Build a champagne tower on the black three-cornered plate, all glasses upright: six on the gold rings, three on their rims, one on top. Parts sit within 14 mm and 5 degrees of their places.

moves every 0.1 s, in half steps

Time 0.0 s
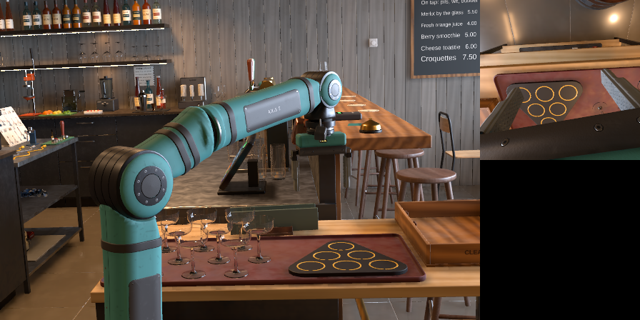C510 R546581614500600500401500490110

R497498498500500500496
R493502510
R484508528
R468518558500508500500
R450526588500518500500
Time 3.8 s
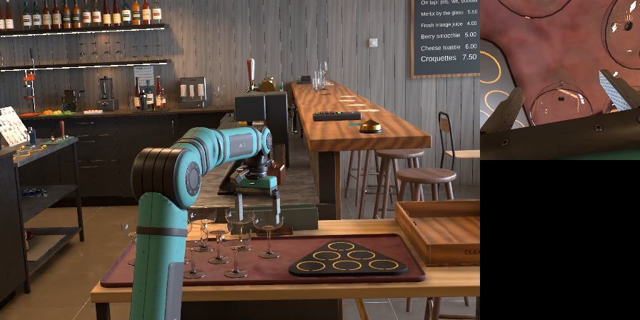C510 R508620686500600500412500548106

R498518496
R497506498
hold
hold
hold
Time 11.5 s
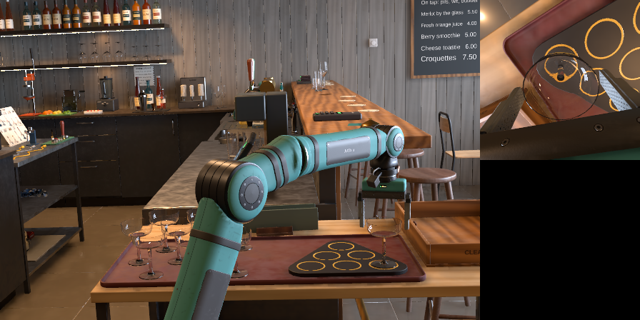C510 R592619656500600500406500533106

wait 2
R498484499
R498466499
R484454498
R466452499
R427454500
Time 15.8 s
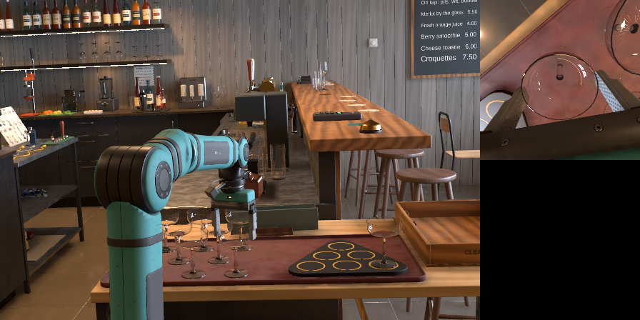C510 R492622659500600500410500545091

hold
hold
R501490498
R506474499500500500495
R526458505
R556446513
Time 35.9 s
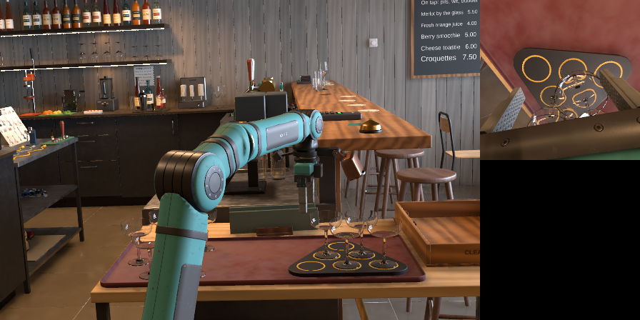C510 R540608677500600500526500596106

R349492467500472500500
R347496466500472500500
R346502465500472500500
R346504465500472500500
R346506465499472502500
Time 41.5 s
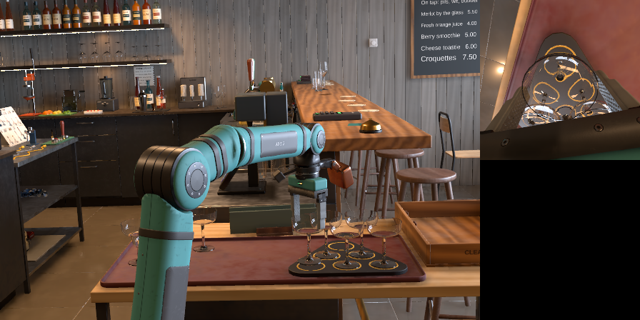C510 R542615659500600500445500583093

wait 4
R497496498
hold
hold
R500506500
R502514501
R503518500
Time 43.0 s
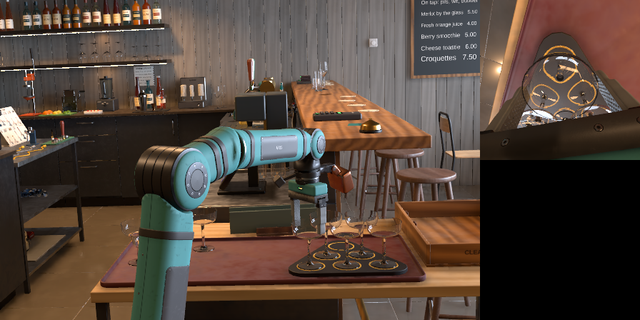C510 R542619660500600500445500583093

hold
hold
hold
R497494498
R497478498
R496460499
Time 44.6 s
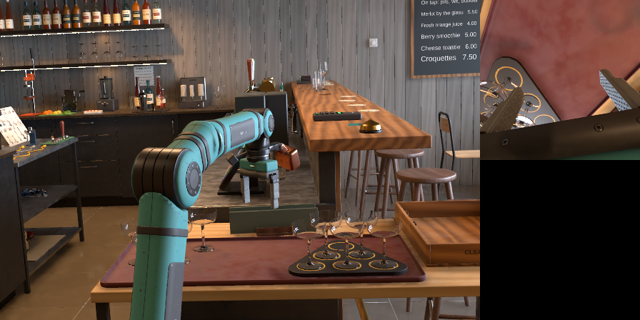C510 R508607686501600500433500574106

R374506592500480500500
R375508594500482500500
R377512592500482503500
R379514589500482503500
R391516580502486501500
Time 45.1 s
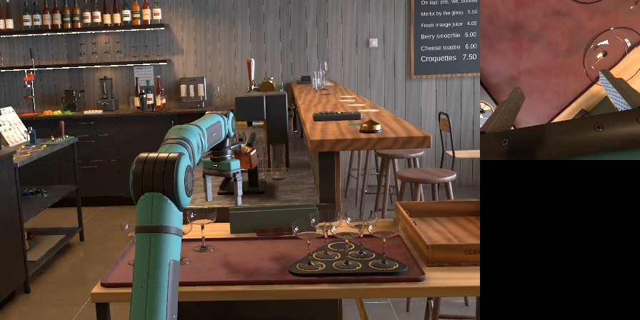C510 R481609707500600500423501563106

R405518568502490501500
R429518549
R452516534
R474512518
hold
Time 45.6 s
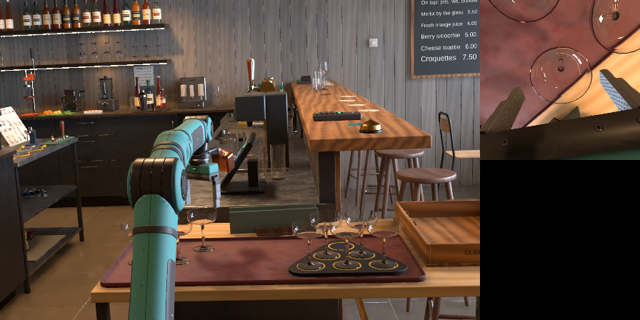C510 R466613718500600500420500560106

hold
hold
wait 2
R499516494500498500500
R499532494
R499542494
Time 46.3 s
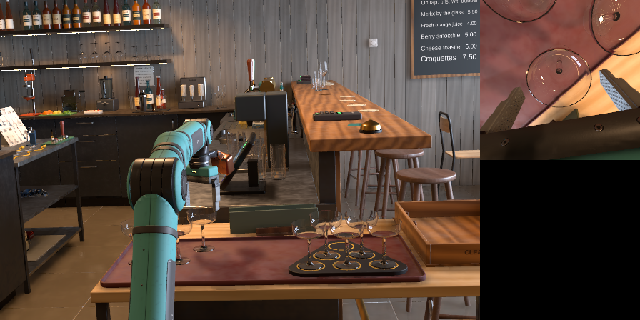C510 R466616718500600500420500559106

R498538496
R498524496
hold
hold
hold
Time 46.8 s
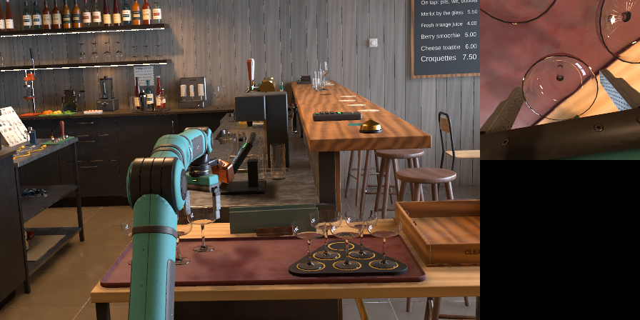C510 R466622718500600500419500559106

R498498499500500500480
hold
hold
hold
R501494498
R504482498501500498493
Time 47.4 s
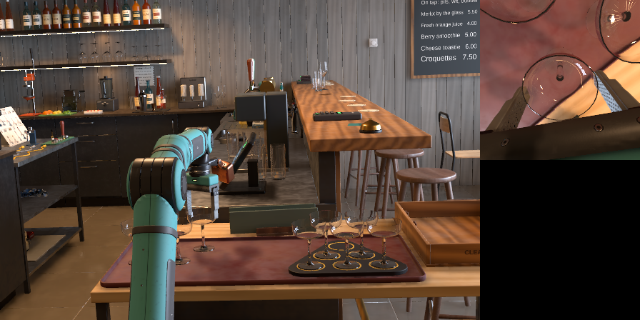C510 R466622718500600500419500559093

R515466497501500498504
R544450496
R579442495500496500500
R616446496500492500500
R639454493500488500500
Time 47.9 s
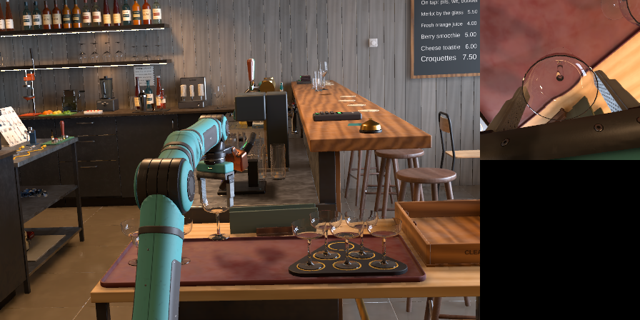C510 R481612718500600500418500557093

R652466493500486500500
R657478492500486500500
R660488492498486499500
R660492489498486499500
R660496489501486498500
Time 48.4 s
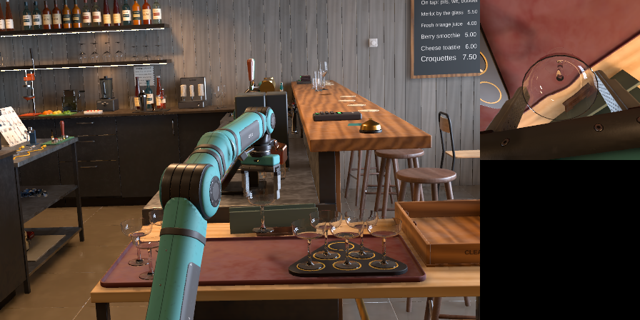C510 R516609716500600500412500547093

R658498488501486498500
R658500488501486498500
R656502484500484500500
R655506475500484500500
R650510466498486499500
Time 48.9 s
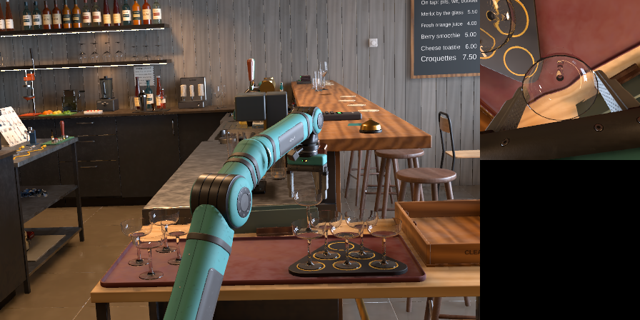C510 R551610713499600500407499537093

R631516454500490497500
R606520447500492497500
R570520448
R542516454
R518510471
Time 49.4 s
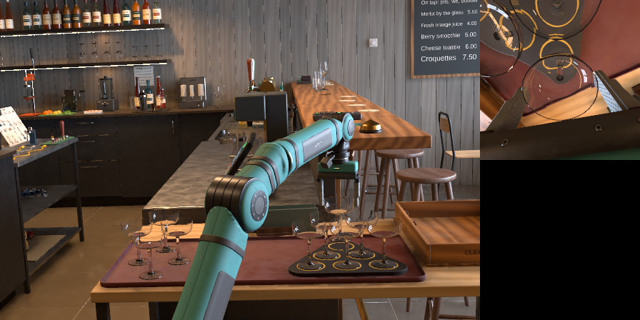C510 R570615703500600500405500533093

R507502485500500500500
hold
R498496499
hold
R497498498
R496506495
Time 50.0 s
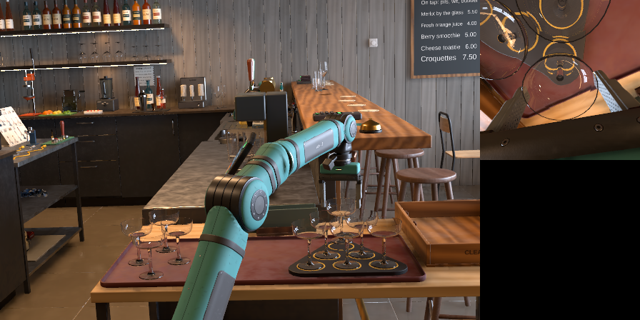C510 R571615702500600500406500533093

R496514492
R498516493
R498514496
hold
hold
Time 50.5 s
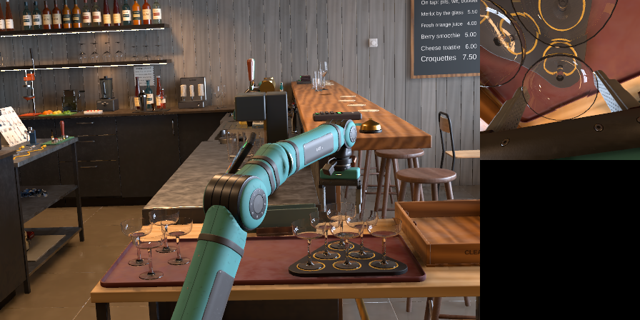C510 R570619701500600500406500533093

hold
R498498496500500500513
hold
hold
hold
R498486499
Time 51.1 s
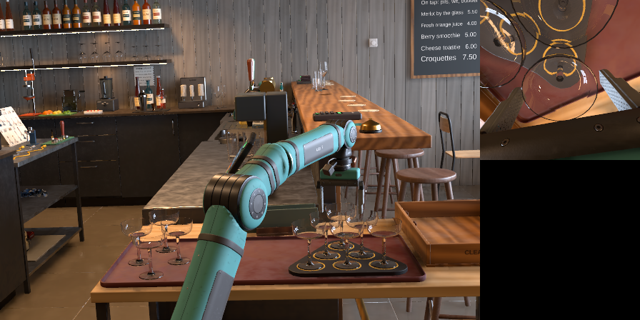C510 R570619701500600500406500533106

R498468499
R491454498
R476452499
R447456497
R412458496500502500500
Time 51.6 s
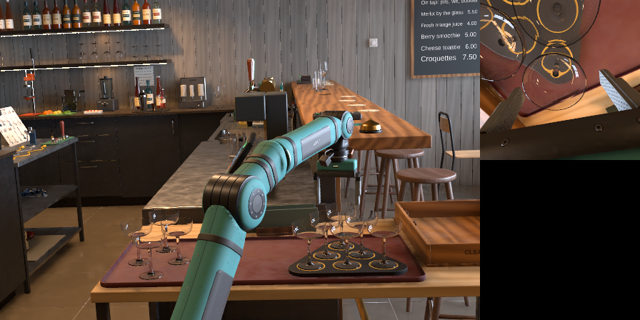C510 R567612701500600500406500533106

R380462492500504500500
R360472489500506500500
R350480486502506501500
R347490483502506501500
R345494482502508501500
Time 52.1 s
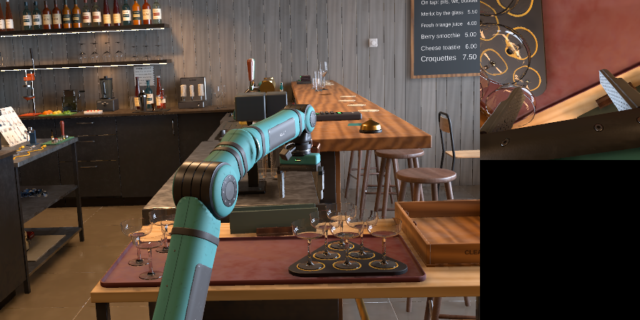C510 R538606699500600500407500536106

R345498482500508500500
R345498482500508500500
R345500482500506500500
R345500482502508501500
R345502482502508501500
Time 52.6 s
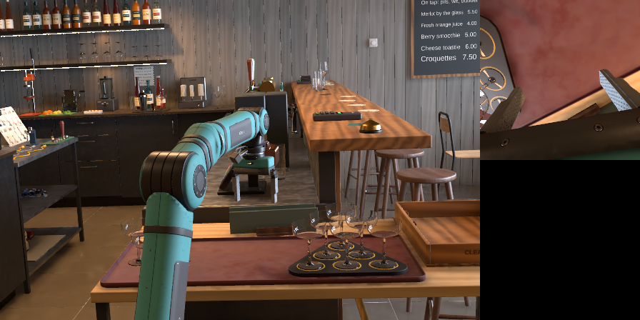C510 R504607696501600500409501542106

R346502480502508501500
R346504480500506500500
R346506480499506502500
R348510482499506502500
R358514482500506503500
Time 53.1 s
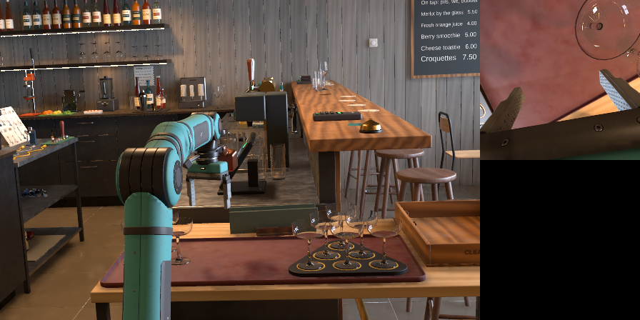C510 R471609693500600500411501546106

R374518484
R400518486502504501500
R429520491500502500500
R456516494
R480508497
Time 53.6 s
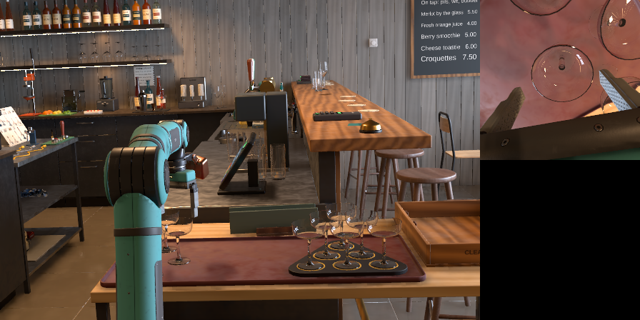C510 R450613691501600500413500549106

hold
hold
hold
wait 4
R502516497
R502534497
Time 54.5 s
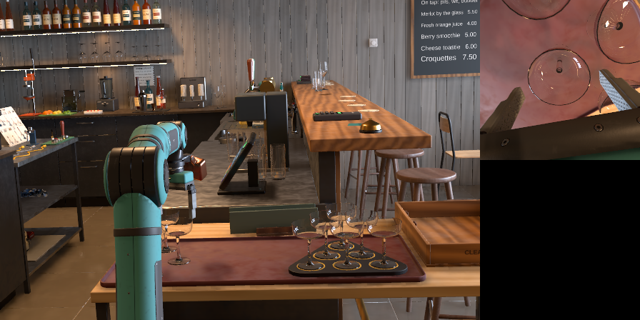C510 R449614690500600500413500549106

R502544497
R501538498
R501524498
hold
hold
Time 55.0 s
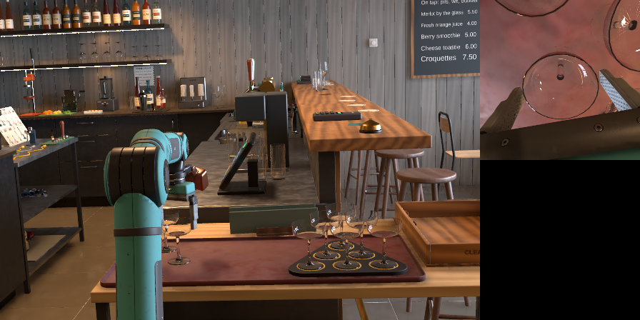C510 R450622690500600500413500549106

hold
R500496497500500500480
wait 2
R500498497
R500496497
R504484498
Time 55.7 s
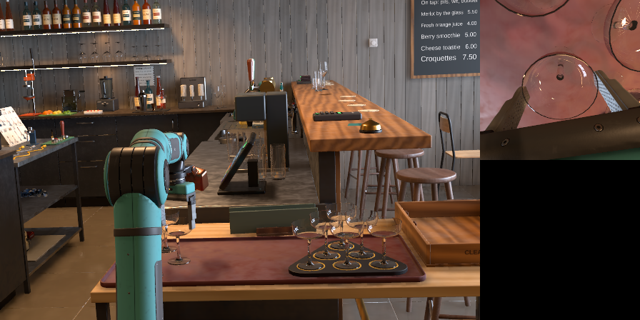C510 R450622690500600500413500549093

R512470497
R536452492
R564442486
R595430482
R615424478
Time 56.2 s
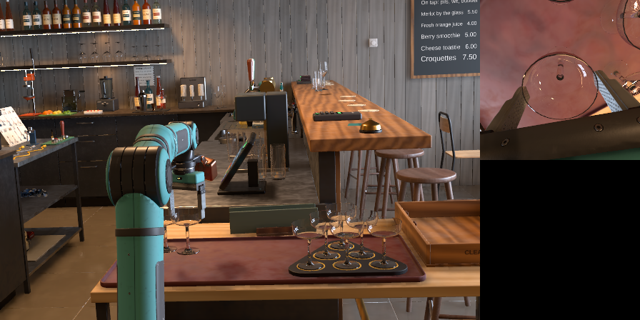C510 R459612689500600500413500549093

R627420476500498500500
R629422476
R631424477
R632428475501498498500
R636432473
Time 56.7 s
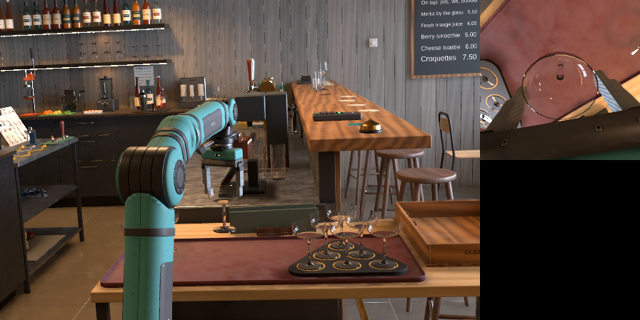C510 R488596684499600500412499548093

R637436472
R637442472
R640448471498498499500
R642452470
R643458468
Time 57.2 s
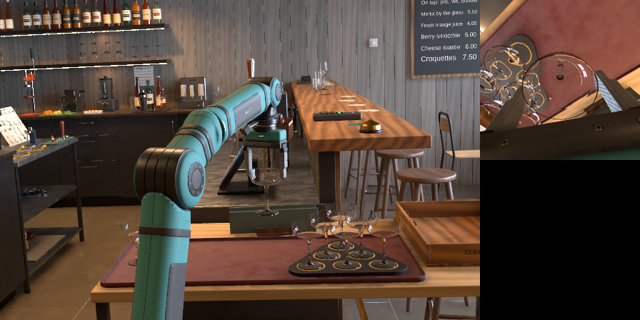C510 R518584678499600500411499547093

R644466467
R645472465500498500500
R645482465
R645490465
R644500464500498497500
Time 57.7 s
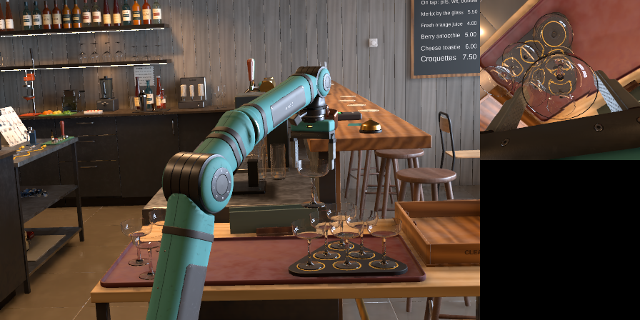C510 R551579671499600500411499546093

R641508464
R626516468
R606522473
R577522481
R551520486
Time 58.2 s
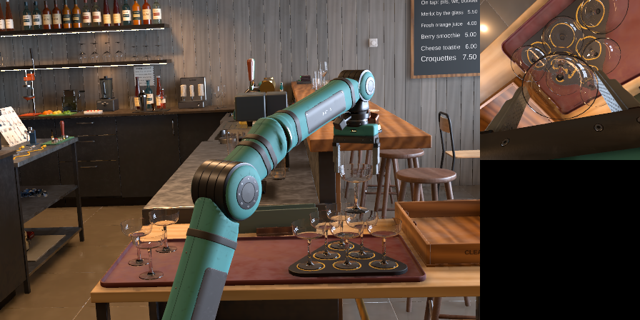C510 R577583665500600500411500545093

R525512494
hold
hold
hold
R498496496
R498498496
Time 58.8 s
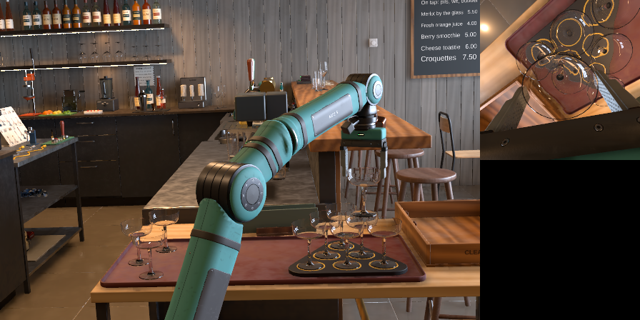C510 R581585664500600500411500545093

R497504498
R497512498
R497516498
R497514498
hold
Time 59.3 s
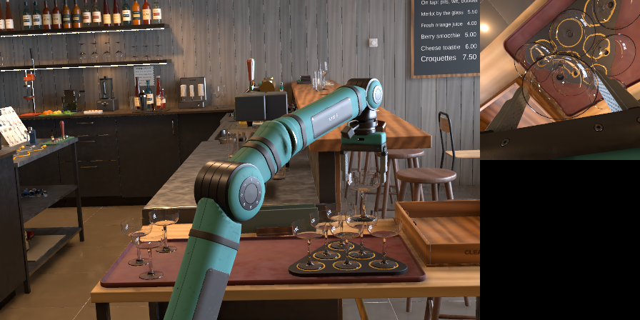C510 R580588664500600500411500545093

hold
hold
R500500497502500501513
hold
hold
